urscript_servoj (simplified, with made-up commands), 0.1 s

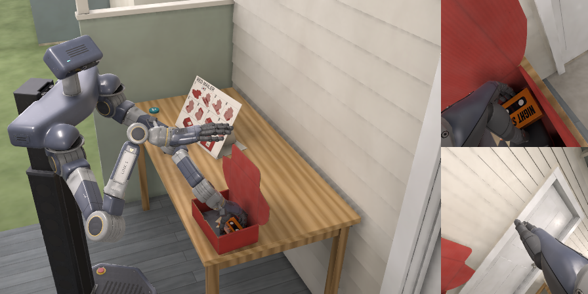R joints 44 74 -40 113 45 -76 28, 557 -170 1261, 62 17 -76, 74 20 65, 30, tips 55 104 74, 27 144 97, 4 154 102, -17 145 98, -39 121 87. L joints -16 66 -76 36 27 -78 94, 624 -35 825, 0 0 -100, -82 -57 0, 82, tips 15 2 125, 21 -95 126, 4 -95 126, -13 -96 122, -28 -95 107. Torso joints 590. Base. Camera 792 -1467 2085, -13 84 -52, 99 15 0
right: servoj([0.7637, 1.2916, -0.7019, 1.9664, 0.7811, -1.3291, 0.4908])
right: rq_move(176)
right: set_thumb([0.055, 0.104, 0.074])
right: set_index([0.027, 0.144, 0.097])
right: set_middle([0.004, 0.154, 0.102])
right: set_ring([-0.017, 0.145, 0.098])
right: set_little([-0.039, 0.121, 0.087])
left: servoj([-0.2711, 1.1544, -1.3245, 0.6309, 0.4702, -1.3691, 1.6391])
left: rq_move(36)
left: set_thumb([0.015, 0.002, 0.125])
left: set_index([0.021, -0.095, 0.126])
left: set_middle([0.004, -0.095, 0.126])
left: set_ring([-0.013, -0.096, 0.122])
left: set_little([-0.028, -0.095, 0.107])
set_torso([0.590])
set_base([0.000, 0.000, 0.0000])

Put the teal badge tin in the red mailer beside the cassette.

right: set_index([0.027, 0.143, 0.096])
right: set_middle([0.004, 0.153, 0.102])
right: set_ring([-0.017, 0.144, 0.097])
right: set_little([-0.040, 0.123, 0.084])
left: servoj([-0.2630, 1.1630, -1.3197, 0.6509, 0.4709, -1.3883, 1.6343])
left: set_little([-0.028, -0.096, 0.106])
